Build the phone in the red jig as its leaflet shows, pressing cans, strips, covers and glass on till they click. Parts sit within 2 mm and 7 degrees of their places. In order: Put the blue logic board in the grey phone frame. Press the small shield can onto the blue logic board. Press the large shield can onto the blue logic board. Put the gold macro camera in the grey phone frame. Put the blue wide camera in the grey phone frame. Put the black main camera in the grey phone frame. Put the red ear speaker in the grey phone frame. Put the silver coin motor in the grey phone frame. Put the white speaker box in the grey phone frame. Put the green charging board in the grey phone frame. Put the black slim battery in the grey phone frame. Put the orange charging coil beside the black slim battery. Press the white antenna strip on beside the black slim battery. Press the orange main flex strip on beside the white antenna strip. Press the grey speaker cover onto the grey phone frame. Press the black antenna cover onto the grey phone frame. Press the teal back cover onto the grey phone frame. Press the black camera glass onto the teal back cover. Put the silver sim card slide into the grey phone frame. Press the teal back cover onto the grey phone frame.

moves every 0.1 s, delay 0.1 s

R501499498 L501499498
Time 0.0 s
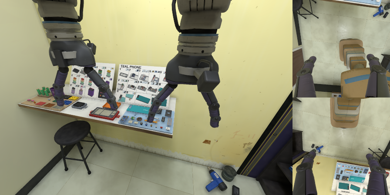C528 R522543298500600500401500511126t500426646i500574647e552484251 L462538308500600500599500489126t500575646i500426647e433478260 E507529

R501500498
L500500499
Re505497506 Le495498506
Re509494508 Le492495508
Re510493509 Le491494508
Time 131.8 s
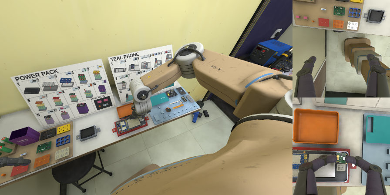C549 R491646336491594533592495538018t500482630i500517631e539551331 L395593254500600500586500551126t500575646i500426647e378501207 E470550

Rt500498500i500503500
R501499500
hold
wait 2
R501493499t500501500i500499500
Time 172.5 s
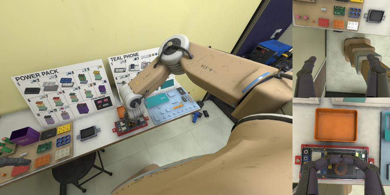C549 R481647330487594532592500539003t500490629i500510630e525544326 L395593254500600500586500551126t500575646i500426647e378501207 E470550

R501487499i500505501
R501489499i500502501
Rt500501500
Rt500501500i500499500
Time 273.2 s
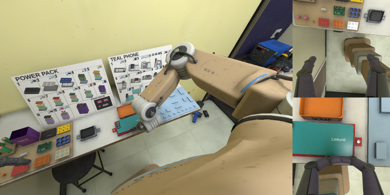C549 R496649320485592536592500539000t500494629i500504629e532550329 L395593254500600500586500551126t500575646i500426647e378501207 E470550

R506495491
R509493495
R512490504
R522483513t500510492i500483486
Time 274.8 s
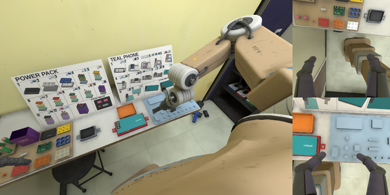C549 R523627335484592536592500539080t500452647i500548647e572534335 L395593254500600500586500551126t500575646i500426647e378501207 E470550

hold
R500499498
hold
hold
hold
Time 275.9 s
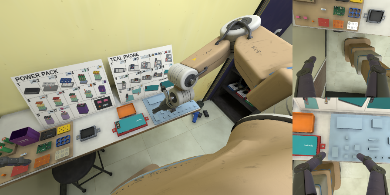C549 R523628335485592536592500539080t500452646i500548647e571534336 L395593254500600500586500551126t500575646i500426647e378501207 E470550

done
